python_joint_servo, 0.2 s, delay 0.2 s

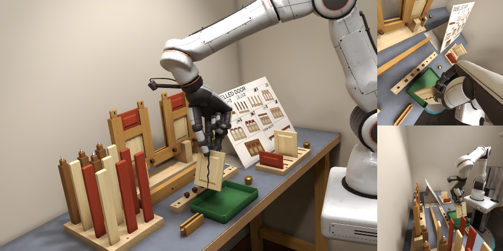R joints -15 13 98 -45 106 80, 510 98 197, -16 35 -92, -20 -93 -32, 3, tips 21 54 177, 34 77 178, 9 78 178, -15 61 80, -31 60 72. Torso joints 471. Base. Camera 99 1050 610, 42 -85 -30, -91 -41 -11
arm.servo_j([-0.264, 0.229, 1.712, -0.792, 1.852, 1.396])
arm.gripper.move(0.003)
arm.move_thumb(0.021, 0.054, 0.177)
arm.move_index(0.034, 0.077, 0.178)
arm.move_middle(0.009, 0.078, 0.178)
arm.move_ring(-0.015, 0.061, 0.080)
arm.move_little(-0.031, 0.060, 0.072)
torso.move(0.471)
base.move(0.000, 0.000, 0.000)

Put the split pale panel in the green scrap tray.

arm.servo_j([-0.261, 0.260, 1.779, -0.706, 1.748, 1.500])
arm.gripper.move(0.000)
arm.move_thumb(0.023, 0.074, 0.170)
arm.move_index(0.032, 0.068, 0.174)
arm.move_middle(0.008, 0.069, 0.174)
arm.move_ring(-0.015, 0.062, 0.079)
